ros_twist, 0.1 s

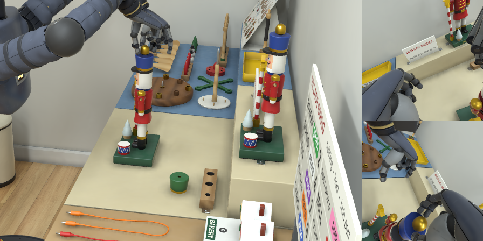R 502 28 362, 0 -1 -100, 80 59 -1, 37, tips 15 21 124, 24 73 125, 6 72 125, -10 41 63, -22 40 58. L 525 174 312, 1 -24 -97, -100 -4 0, 47, tips 15 -4 124, 15 -89 125, 6 -43 74, -10 -40 66, -22 -39 60. Base. Camera 668 -1728 953, -2 90 -42, 100 5 5

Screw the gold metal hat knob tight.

right_twist: {linear: {x: -0.004, y: 0.003, z: 0.004}, angular: {x: -0.01, y: 0.01, z: 1.87}}
right_gripper: {position: 0.037}
right_thumb: {thumb_x: 0.000, thumb_y: 0.000, thumb_z: 0.000}
right_index: {index_x: 0.000, index_y: 0.000, index_z: 0.000}
right_middle: {middle_x: 0.000, middle_y: 0.000, middle_z: 0.000}
right_ring: {ring_x: 0.000, ring_y: 0.001, ring_z: 0.013}
right_little: {little_x: 0.000, little_y: 0.000, little_z: 0.000}
left_twist: {linear: {x: 0.000, y: 0.000, z: 0.000}, angular: {x: 0.00, y: 0.00, z: 0.00}}
left_gripper: {position: 0.047}
left_thumb: {thumb_x: 0.000, thumb_y: 0.000, thumb_z: 0.000}
left_index: {index_x: 0.000, index_y: 0.000, index_z: 0.000}
left_middle: {middle_x: 0.000, middle_y: 0.000, middle_z: 0.000}
left_ring: {ring_x: 0.000, ring_y: 0.000, ring_z: 0.000}
left_little: {little_x: 0.000, little_y: 0.000, little_z: 0.000}
cmd_vel: {linear: {x: 0.000, y: 0.000}, angular: {z: 0.00}}
